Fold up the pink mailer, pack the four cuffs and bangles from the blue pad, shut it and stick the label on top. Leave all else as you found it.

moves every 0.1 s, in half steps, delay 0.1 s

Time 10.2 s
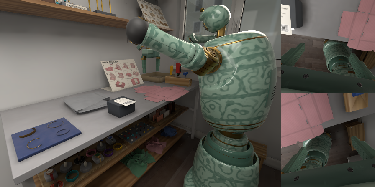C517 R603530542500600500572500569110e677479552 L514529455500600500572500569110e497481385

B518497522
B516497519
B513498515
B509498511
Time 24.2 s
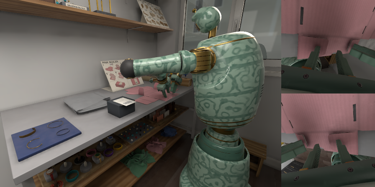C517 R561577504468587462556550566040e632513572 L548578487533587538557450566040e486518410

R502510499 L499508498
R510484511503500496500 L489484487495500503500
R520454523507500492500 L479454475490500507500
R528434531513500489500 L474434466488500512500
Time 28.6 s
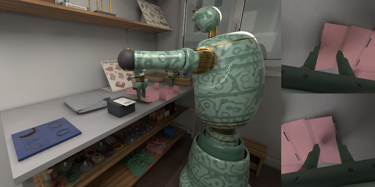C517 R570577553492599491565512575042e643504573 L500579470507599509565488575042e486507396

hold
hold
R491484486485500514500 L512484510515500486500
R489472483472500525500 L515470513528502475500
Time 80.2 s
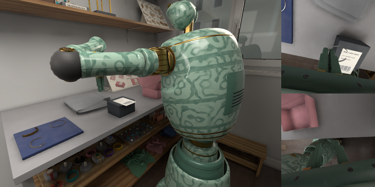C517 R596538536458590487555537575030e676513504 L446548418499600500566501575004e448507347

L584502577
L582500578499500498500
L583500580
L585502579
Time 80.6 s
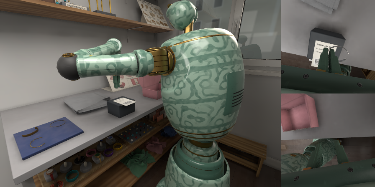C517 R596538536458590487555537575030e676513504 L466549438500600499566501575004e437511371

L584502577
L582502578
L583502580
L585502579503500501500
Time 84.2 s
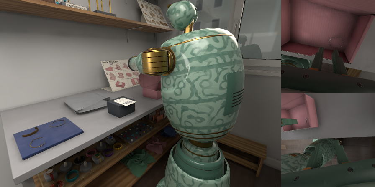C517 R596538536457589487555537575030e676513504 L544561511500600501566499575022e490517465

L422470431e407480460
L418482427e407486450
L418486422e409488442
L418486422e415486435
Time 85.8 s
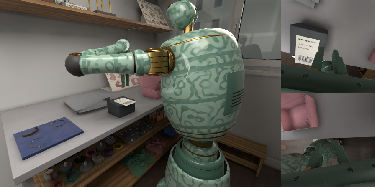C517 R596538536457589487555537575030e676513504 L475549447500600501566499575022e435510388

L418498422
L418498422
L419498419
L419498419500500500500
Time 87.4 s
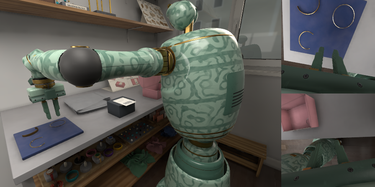C517 R596538536457589487555537575030e676513504 L408562373501600501566499575022e465507329

L430538412
L436534418e477516518
L459520449
L486506480
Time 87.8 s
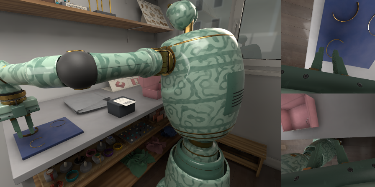C517 R596538536457590487555537575030e676513504 L393571353501600501566498575022e461509331

hold
hold
L511526499
L521550501
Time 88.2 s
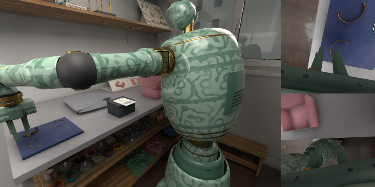C517 R596538536457590487555537575030e676513504 L392571352500600500566500575022e461510332

L516548501
L506536499
L502520499
hold
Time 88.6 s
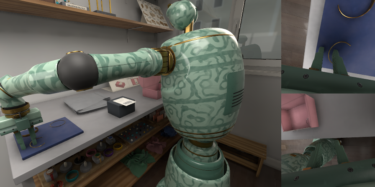C517 R596538536457590487555537575030e676513504 L395581352500600500566500575022e462510331

hold
hold
hold
L501504497500500500478
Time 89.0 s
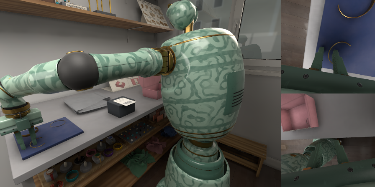C517 R596538536457590487555537575030e676513504 L395581352500600500566500575022e462510331

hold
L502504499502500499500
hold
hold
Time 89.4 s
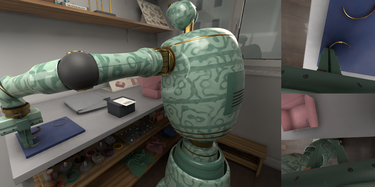C517 R596538536457590487555537575030e676513504 L395581352500600500566500575002e462510331

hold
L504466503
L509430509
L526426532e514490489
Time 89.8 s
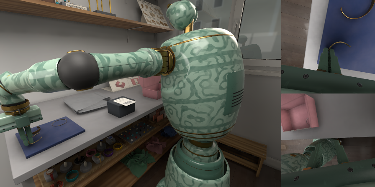C517 R596538536458590487555537575030e676513504 L395576353500600500566500575003e463509330

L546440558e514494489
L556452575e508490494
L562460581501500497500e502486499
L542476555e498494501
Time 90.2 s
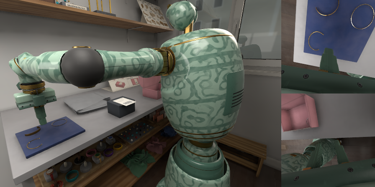C517 R596538536458590487555537575030e676513505 L405563366499600500566501575000e466507327

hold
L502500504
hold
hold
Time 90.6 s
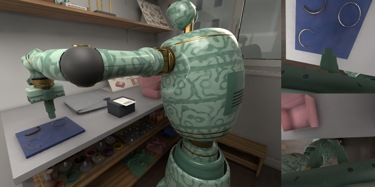C517 R596538536458590487555537575030e676513504 L409562371500600500566500575000e466506327

hold
hold
L479512475500500500516
L457524452
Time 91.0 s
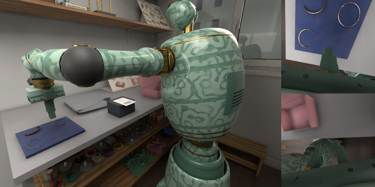C517 R596538536457590487555537575030e676513504 L408562371500600500566500575000e466506327

L450528442
L450526442
L451526444499502503500e482516513
L452526448
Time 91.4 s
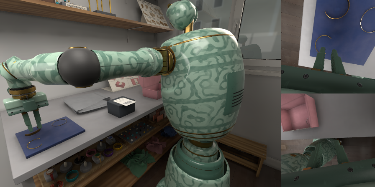C517 R596538536457590487555537575030e676513504 L397568358501600500566499575016e464507329

L471514467
hold
L499498498
hold
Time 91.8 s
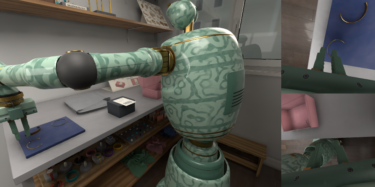C517 R596538536457590487555537575030e676513504 L392571352500600500567500575016e461509331

L501504497
L507528497498500501500
L512550492496500502500
L508548494
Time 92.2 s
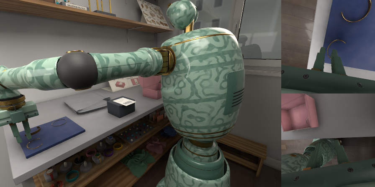C517 R596538536457590487555537575030e676513504 L393575352500600499567501574016e461509331

L503536496499500503500
L502518499
L502506499
hold
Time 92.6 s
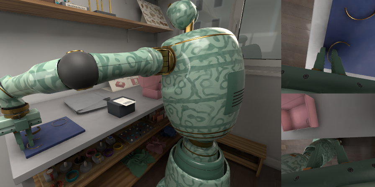C517 R596538536457590487555537575030e676513504 L394581351498600498567503574015e462510331

hold
hold
L502506499500500500484
hold
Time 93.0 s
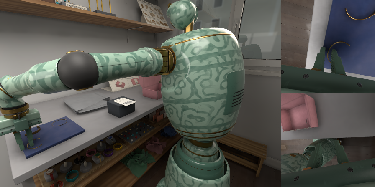C517 R596538536457590487555537575030e676513504 L394581351498600498567502574015e462510331

hold
L499506498
hold
hold
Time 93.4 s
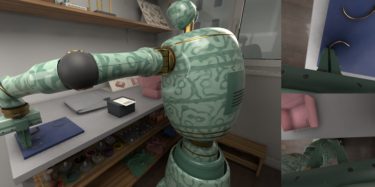C517 R596538536457590487555537575030e676513504 L394581351498600498567502574002e462510331

L499492498
L499476498
L501456497501500497500
L502446499503500496500
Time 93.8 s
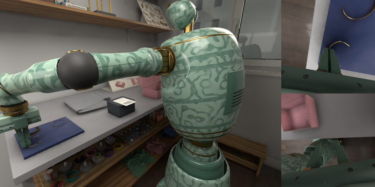C517 R596538536458590487555537575030e676513504 L394577351498600498567502574002e462509330

L500466500
L500490500
hold
hold
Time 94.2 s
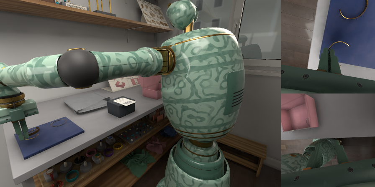C517 R596538536458590487555537575030e676513504 L394571351500600499567501574002e463508330

hold
hold
L502500499
hold
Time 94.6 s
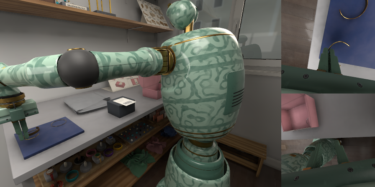C517 R596538536457590487555537575030e676513504 L394571351500600499567501574002e463508330

hold
hold
L523480524e511504490
L547460551502500499500
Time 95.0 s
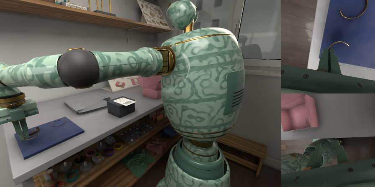C517 R596538536458590487555537575030e676513504 L395571352500600499567501575002e463508330

L559456567
L563462579
L563466585e504492498
L565466588501500497500
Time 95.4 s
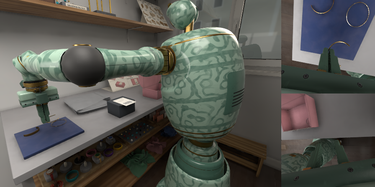C517 R596538536458590487555537575030e676512504 L407562368499600500567501575002e467506327

L566466590
L566466590
L568468589501500497500e472494525
L568468589e466502530
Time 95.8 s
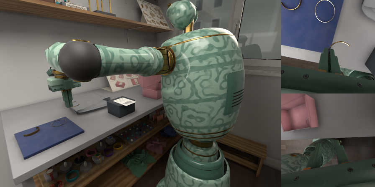C517 R596538536458590487555537575030e676513504 L419556385499600500567501575002e465504329

L568470589e457504541
L571474588499500498500
L575484586
L579492584501500497500
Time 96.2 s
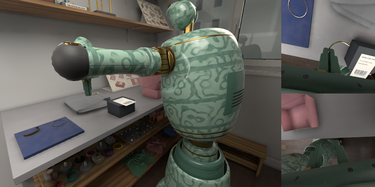C517 R596538536458590487555537575030e676513504 L436549407499600499566501575002e456504337

L581496581
L584500577
L585502579
L585502579499500498500e454520616
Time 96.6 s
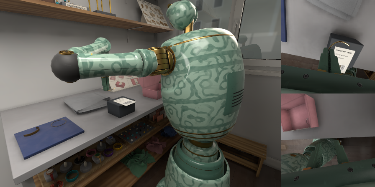C517 R596538536458590487555537575030e676513504 L454549425499600500566501575002e444509353

L585504579e463506620
L582502578e475502628
L582502578e486504631
L582502578e500500633
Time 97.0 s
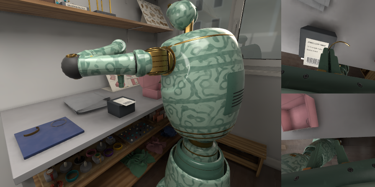C517 R596538536458590487555537575030e676513504 L472550443500600499566501575002e435512381

L582502578e515494633
L585502579e524494628
L583504580e535498623
L580508581502500499500e546502618
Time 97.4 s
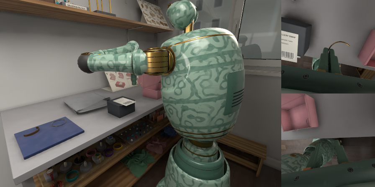C517 R596538536458590487555537575030e676513504 L490550461500600499566501575002e438510410

L576510583e552506606
L574512584e561510599
L573516587e567514592
L573518587e572516585
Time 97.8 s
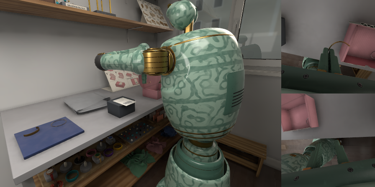C517 R596538536458590487555537575030e676513504 L507553480500600499566501575002e449511435

L574516589e578518578
L571516588e582518569
L571518586e588520562
L567524583e588526553
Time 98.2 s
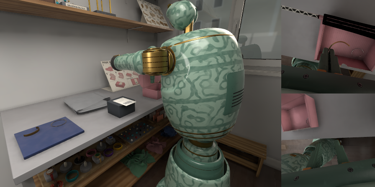C517 R596538536458590487555537575030e676513504 L522557500500600499566501575002e466514452

L551546564e572542534
L533568540e549556514
L516580519e529564499
L503584507e514564491
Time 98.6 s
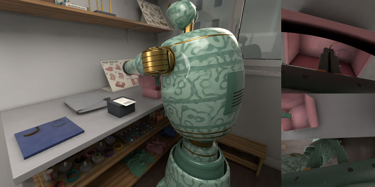C517 R596538536458590487555537575030e676513504 L532569512500600499566501575002e482522461

L498572501e506554488
L497550499
L500526500
hold
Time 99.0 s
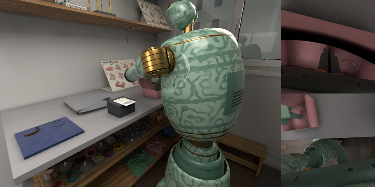C517 R596538536457590487555537575030e676513504 L532582512500600500566500575002e484534459

hold
hold
L499500498500500500513
hold
